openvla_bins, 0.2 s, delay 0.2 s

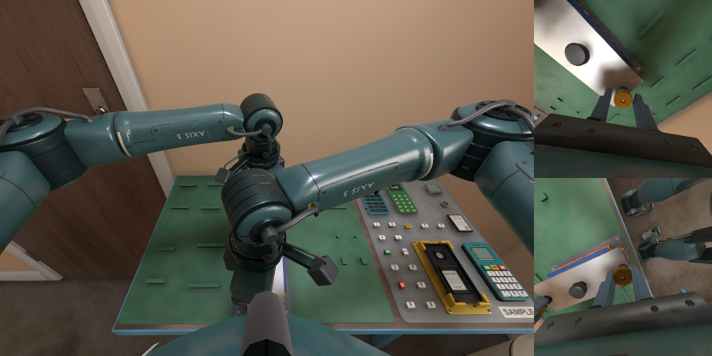R -10 181 380, 1 73 68, -19 67 -72, 28. L -10 54 515, 0 73 68, -54 -57 62, 37. Base. Head 0 43. Camera 502, 0 -73 -68

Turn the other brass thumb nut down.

128 128 128 128 189 185 40 128 128 128 128 67 70 86 128 128 128 128 128
